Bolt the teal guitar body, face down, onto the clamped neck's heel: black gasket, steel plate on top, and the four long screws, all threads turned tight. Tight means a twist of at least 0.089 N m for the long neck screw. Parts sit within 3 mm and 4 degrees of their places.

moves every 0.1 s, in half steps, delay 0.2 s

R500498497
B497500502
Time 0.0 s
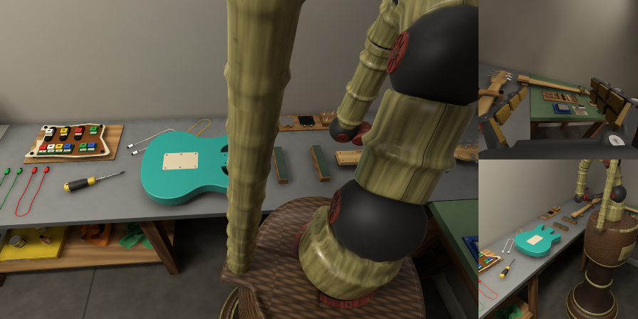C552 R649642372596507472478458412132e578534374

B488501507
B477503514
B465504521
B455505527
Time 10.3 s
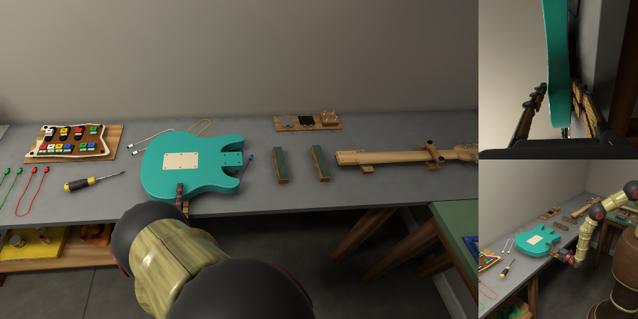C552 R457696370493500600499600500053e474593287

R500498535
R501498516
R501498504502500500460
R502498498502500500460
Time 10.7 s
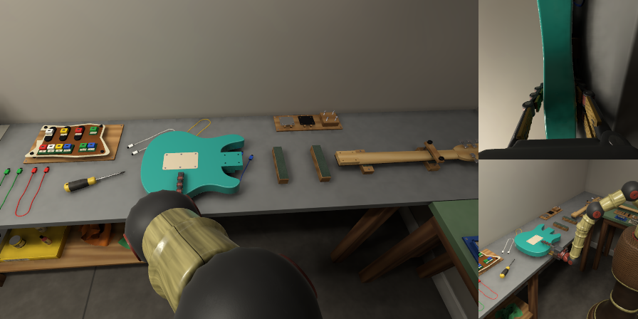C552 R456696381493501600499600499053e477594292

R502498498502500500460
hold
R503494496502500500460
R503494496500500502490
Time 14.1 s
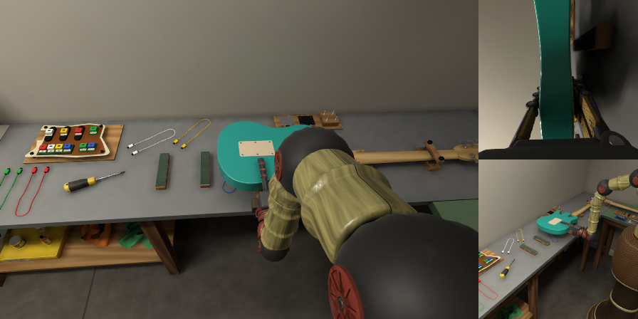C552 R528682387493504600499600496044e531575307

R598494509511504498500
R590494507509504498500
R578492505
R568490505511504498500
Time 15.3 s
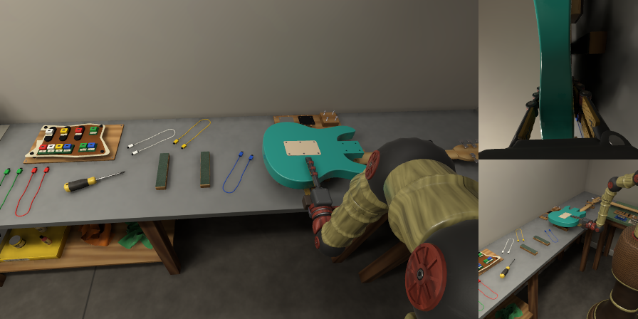C552 R567684391494506600499600494044e566577304

hold
R500488498
hold
hold
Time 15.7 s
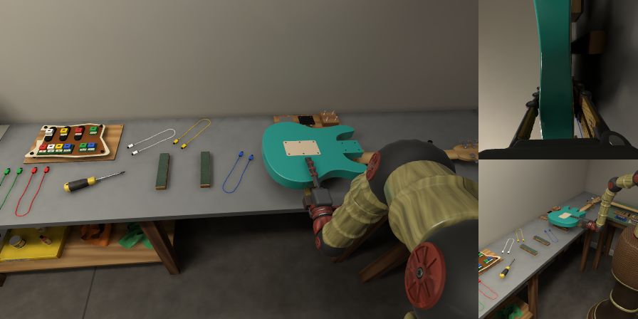C552 R567685391493506600499600494044e566578304

R496486499511498498500
hold
R500488500513500498500
hold
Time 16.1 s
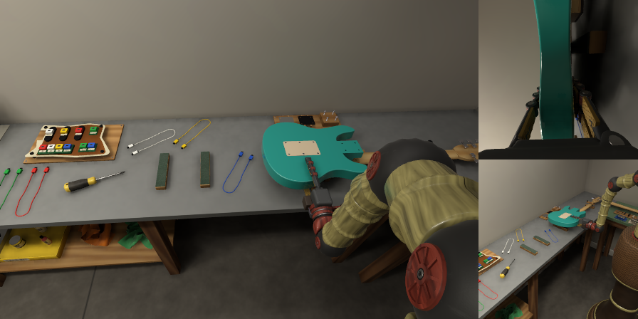C552 R567685391493506600499600494044e566577304

hold
R498486498
hold
R498492500
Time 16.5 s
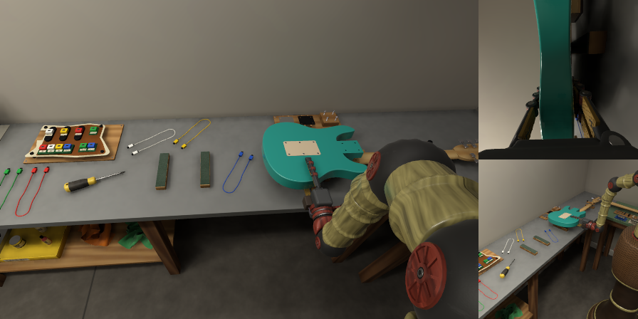C552 R567685391493506600499600494044e566578304

R496500501511500498500
R496504501
R496502499511498496500
R498496498
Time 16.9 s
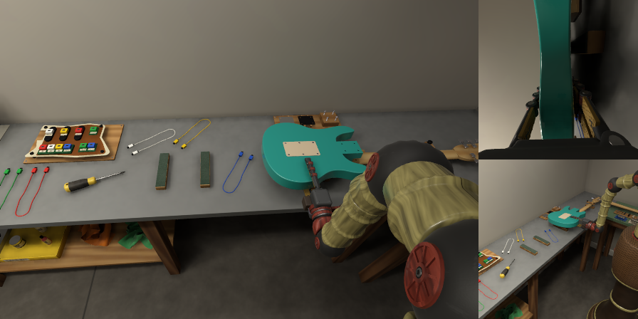C552 R567686391493506600499600494044e566579304

R501490494
R500488492
R498488489
R497490493
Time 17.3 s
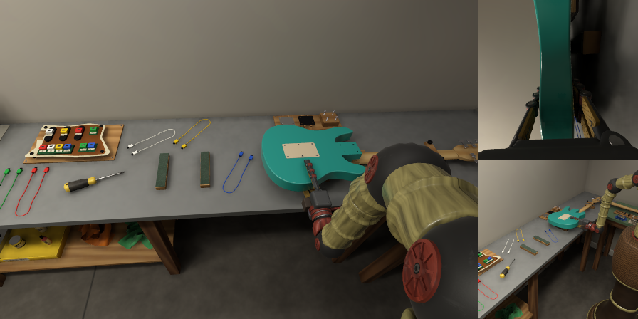C552 R567688391492506599500600494044e567580305

R501490494
R501492496515502499500
R501494496
R501496496515504499500
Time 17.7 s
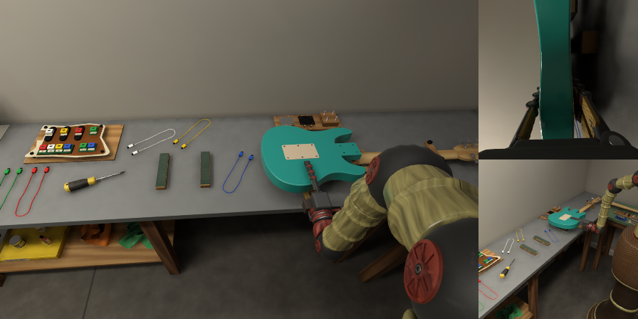C552 R567688390491506599501600494044e567581304

R501496496514502501500
R500496498514502501500
R500496498515502499500
R500496500515502499500
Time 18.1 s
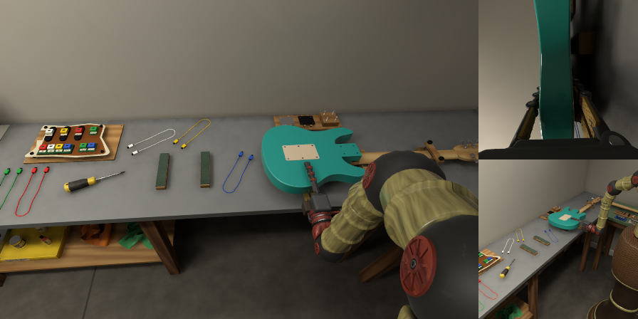C552 R567690389492502600500600498044e567584304

R500496500516502499500
R502494500
R504494499
R508490501
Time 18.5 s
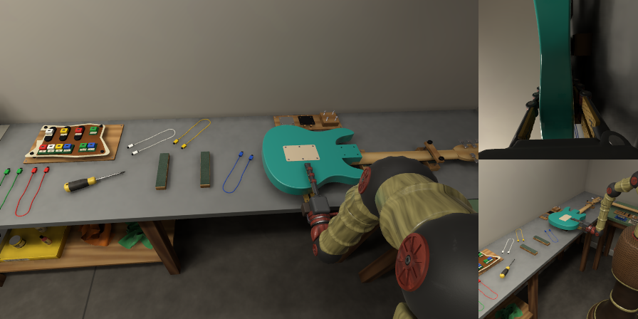C552 R568691390493500600500600500044e567588305

R510486502
R508488500513500498500
hold
hold
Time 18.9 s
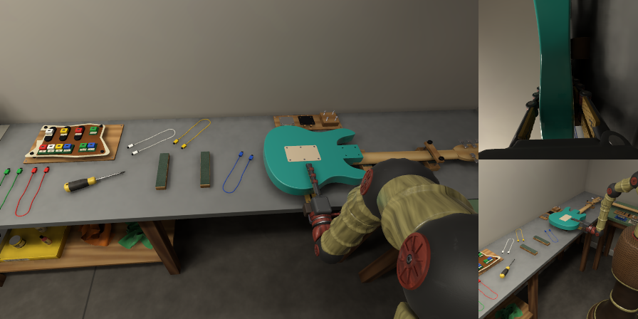C552 R569692390493500600500600500044e568589305

hold
R502488500
R506488501
hold
R508486501
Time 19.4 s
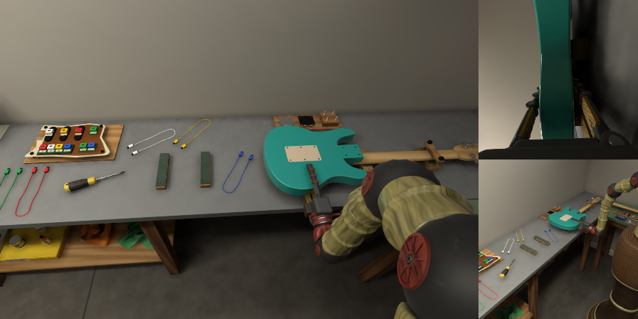C552 R569692390492499600500600501044e569590304

hold
hold
hold
R504490503515502499500
R500492502
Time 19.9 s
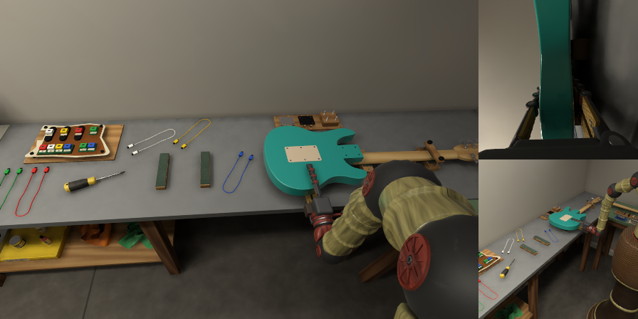C552 R570692390492499600500600501044e570590304

R500494502
R500494500
hold
hold
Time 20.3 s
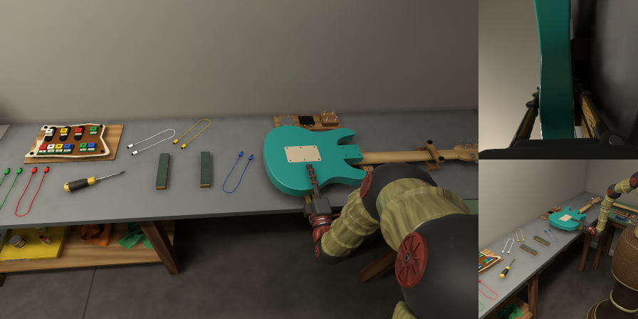C552 R569693390492498600500600502044e569591304

hold
R502490498508500500500
R502498498496500501518
hold
hold
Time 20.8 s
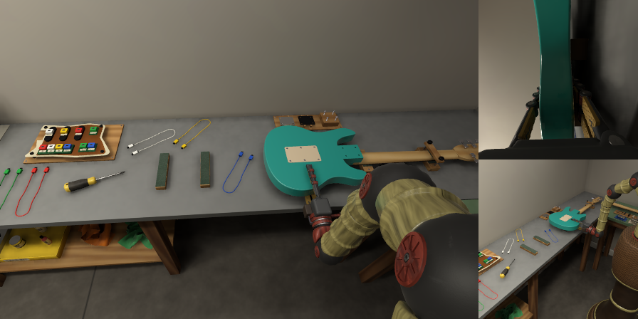C552 R569693390492497600500600503044e569592304

R500500498
hold
hold
R495506493498500500500
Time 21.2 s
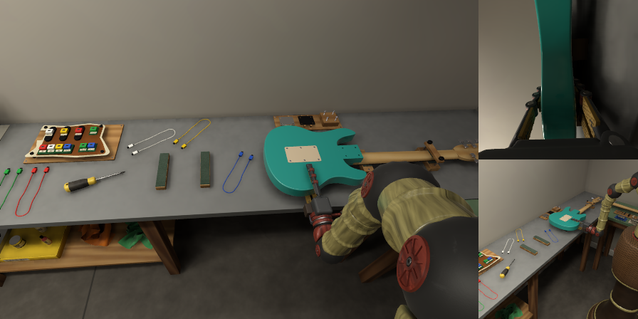C552 R570693390492499600500600501048e569590305

hold
R496500491
R499498475
R502498458
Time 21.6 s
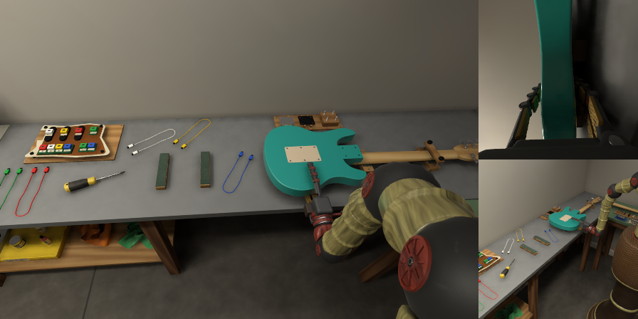C552 R570693390492499600500600501062e569591305

R504498438
R505498422
R504496415
R503496419498502502503
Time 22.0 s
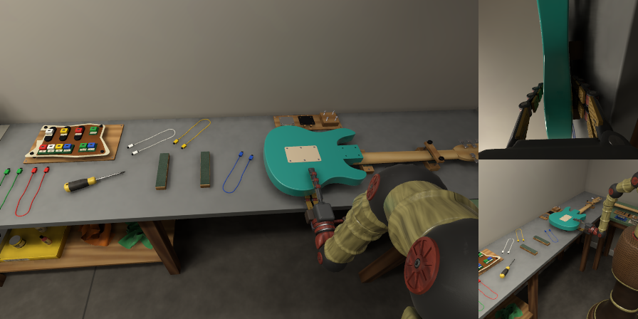C552 R570693382492500600500600500062e571590302

R502496435484506511500
R501494453468510520505
R497488465454516530500
R493484470444522536503
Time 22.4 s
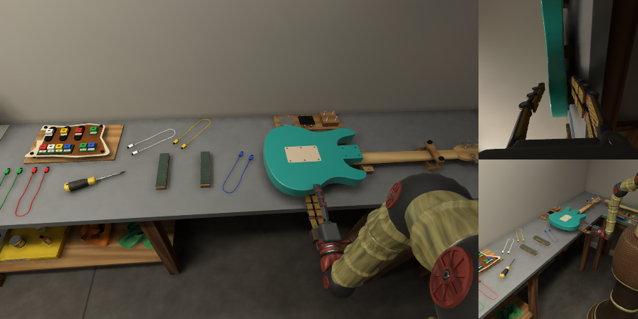C552 R571693367493502600499600498062e576586297

R489478471444528538500
R487476473446532539504
R484474475449540541500
R484472479453546542504
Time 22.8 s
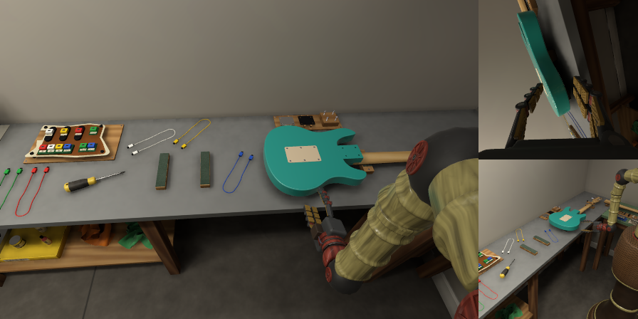C552 R571691359503540592470588463070e569559296

R480470478458550541500
R479468480458550539503
R475464481456548538500
R473462483454544538500
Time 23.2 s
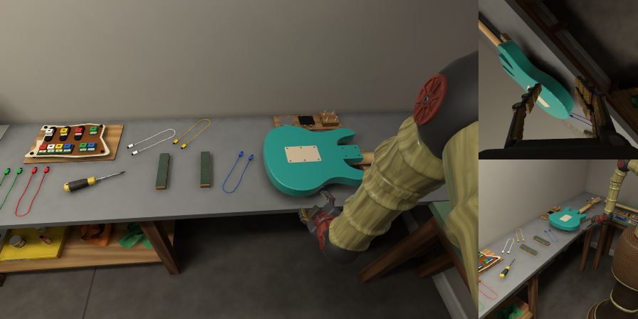C552 R567686355512570570434558453077e556534293

R480470488467530526500
R491480494481516513500
R495490495486510508500
R494490497489508506500
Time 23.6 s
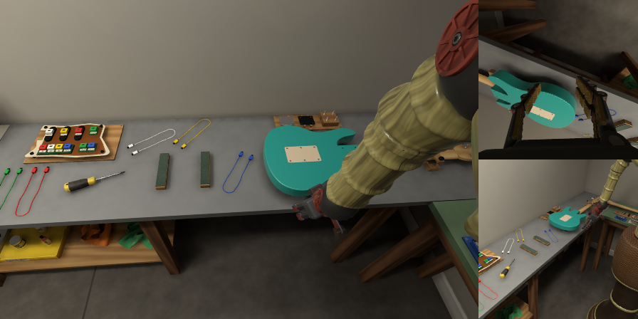C552 R563680351509588546411528463080e550519288

R495490495491508506500
R495488495491508504500
R495488495491508504500
R493490495491508504500
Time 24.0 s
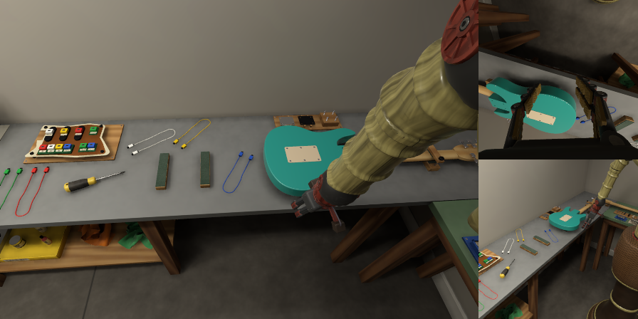C552 R561678351507593536407519468080e549517287

R494488497491508506500
R496488499489508506500
R495490495489508506500
R492494490489510506500
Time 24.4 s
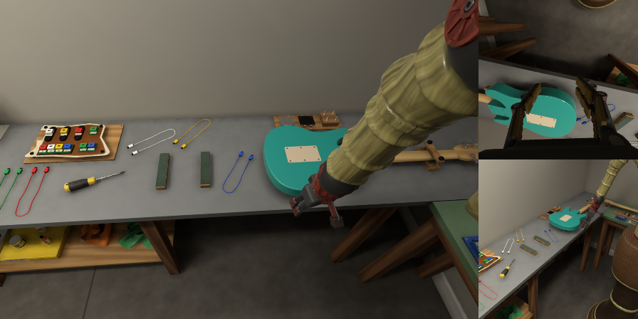C552 R560677350506595530405515472080e549514289

R493492493489510504500
R495488493487510502500
R497488495487510502500
R495488495487510504500
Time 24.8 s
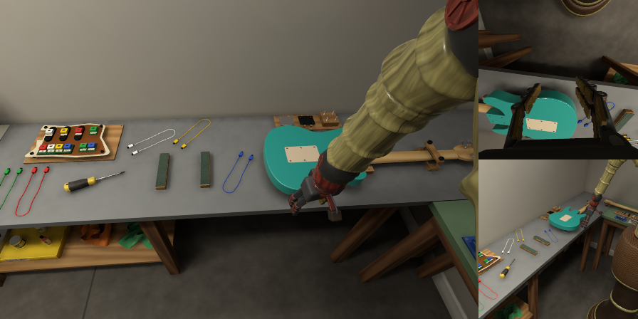C552 R559675349503598521403508478080e549513291

R495488495487510506500
R493488495487510506500
R493488495485512503500
R491486494483512503500
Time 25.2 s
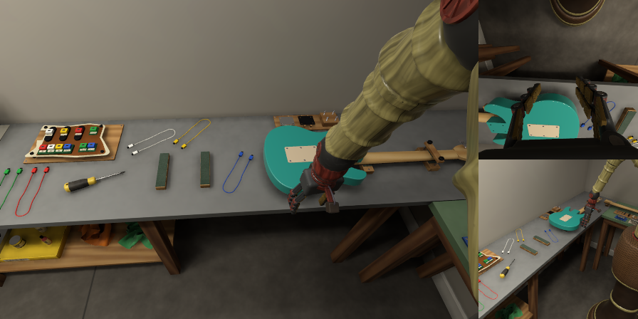C552 R558673349502599512401504484080e548512291

R493490495489508502500
R496494497
hold
R500496498500500500500
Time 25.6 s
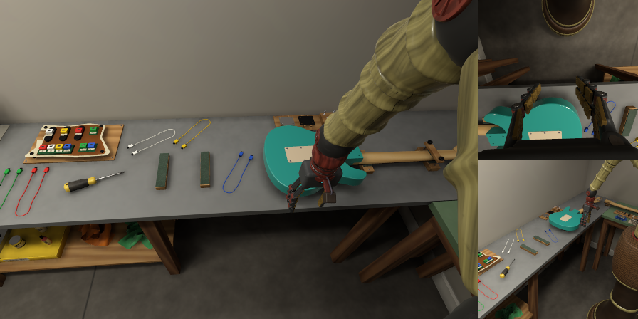C552 R556671348500600501400500492080e548513293

hold
B502498500
B507494500
B512489500
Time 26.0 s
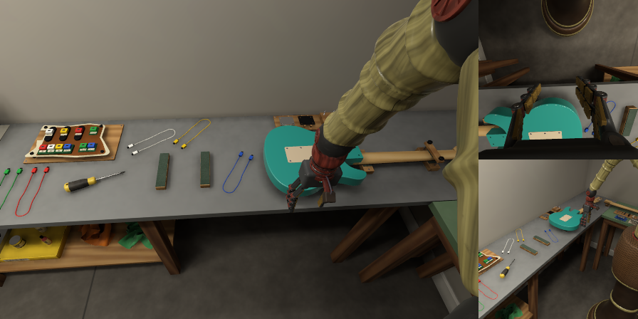C552 R556671348500600500400500493080e548513293

B517484500
B522480500
B526477500
B529473500
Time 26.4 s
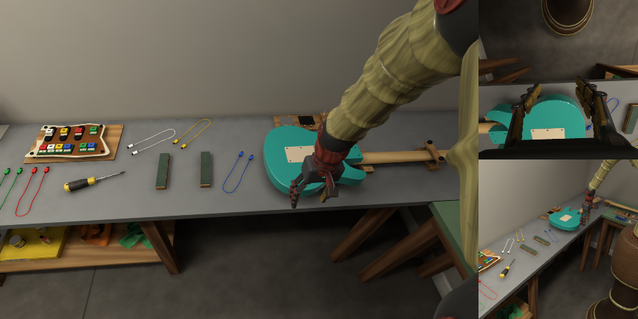C552 R559671353500600500400501493080e552513298

R501496496 B532470500
B535468500
B537466500
B539465501
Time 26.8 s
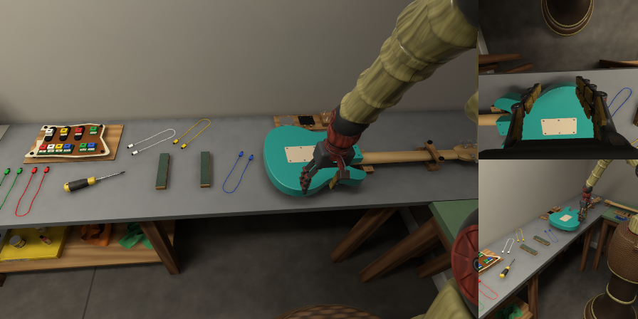C552 R568671364500600500400500493080e562513311

B540464501
B539464500
B538465500
B537467500
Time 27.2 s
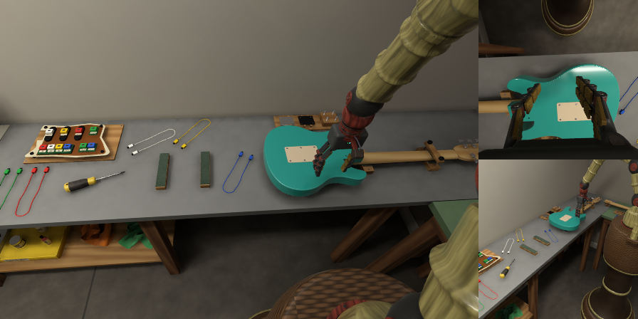C552 R582671381500600500400500492080e575513328

B535468500
B532470500
B529473500
B526477500
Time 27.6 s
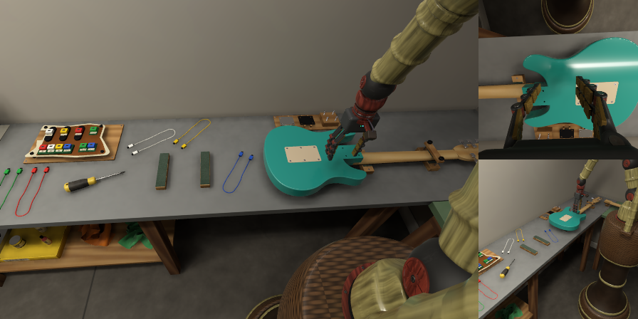C552 R597671400500600500400500492080e589513345

B522481500
B517485500
B512489500
B506493500
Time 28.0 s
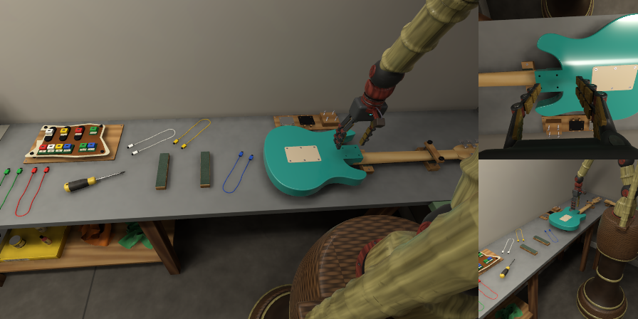C552 R606671412500600500400500492080e598512356

hold
hold
hold
hold
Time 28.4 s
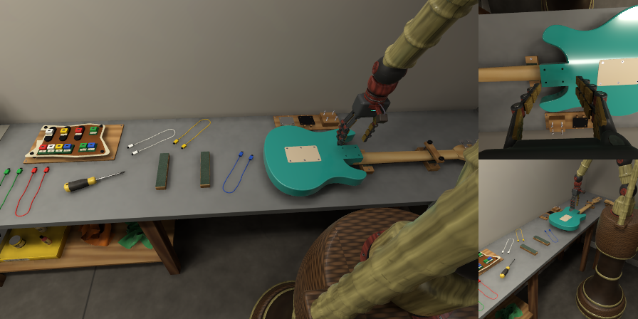C552 R609671415500600500400500492080e601512360

hold
hold
hold
hold
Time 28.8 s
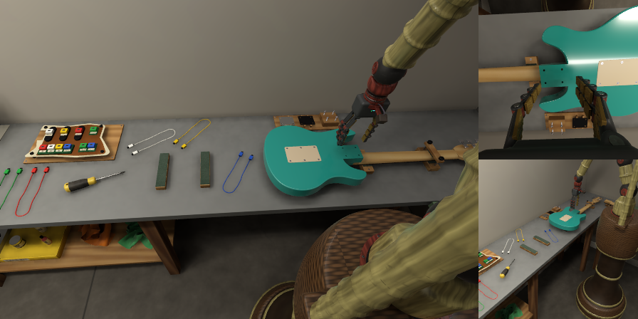C552 R609671415500600500400500492080e601513360

hold
hold
hold
hold
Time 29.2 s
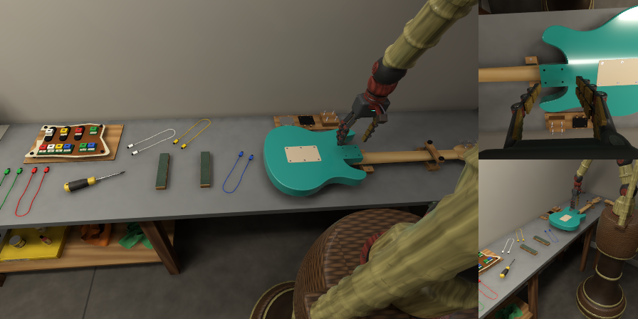C552 R609671415500600500400500492080e601513360

hold
R498498498
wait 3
R491498513
R480500531
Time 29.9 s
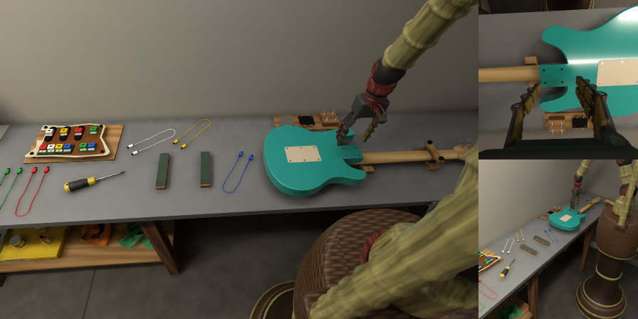C552 R609671415500600500400500492080e601513360

R463502554
R452502570
R441502586500498500500
R436504598500498500503
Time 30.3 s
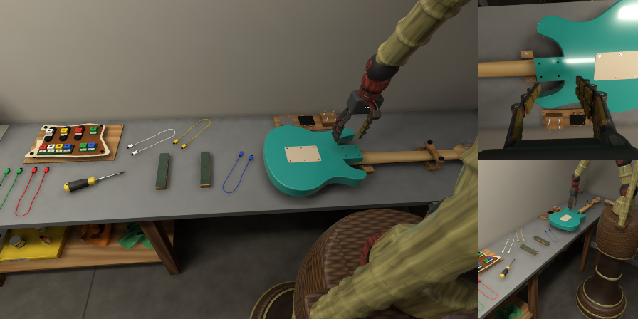C552 R605672421500600500400500492080e598515363

R436508602
R440512599
R451522595
R465532589
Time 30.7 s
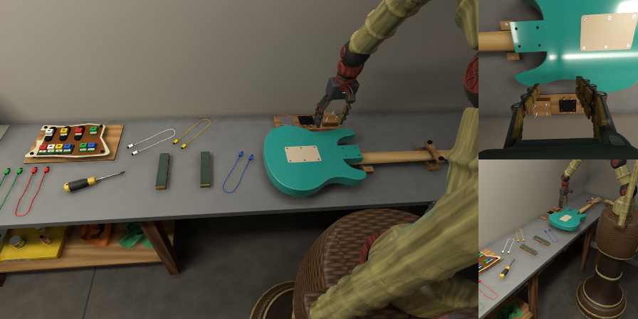C552 R591673442501600499400501492080e591525373

R479540577
R488540565
R495534546
R501522529
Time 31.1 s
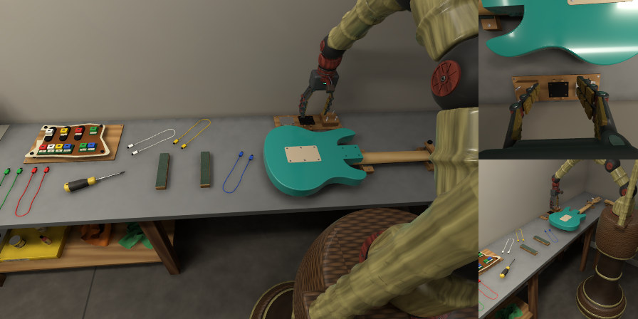C552 R583679459501600499400501492083e586540384

R504508513
R504500503
hold
hold
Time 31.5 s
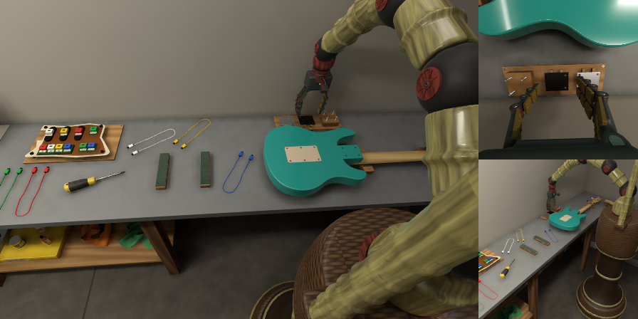C552 R581686469501600499400500492083e585548388

hold
hold
hold
hold
hold
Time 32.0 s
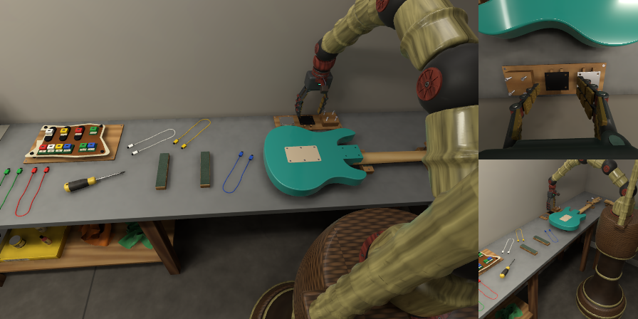C552 R582686469500600500400500492083e585548388

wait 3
R503494496
hold
R502496498
hold
R502498498500500500497
R502508500502500500497
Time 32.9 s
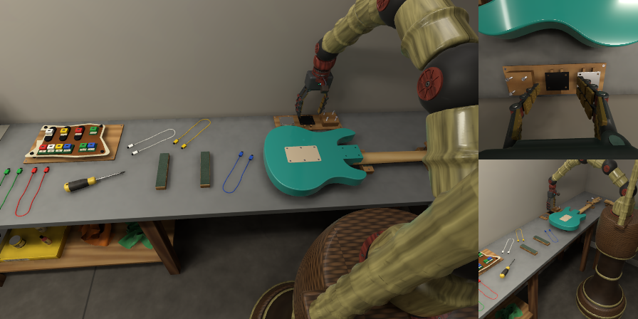C552 R582686469500600500400500492083e585548388

R504522503
R506532503
R507534503500502500500
R506530501
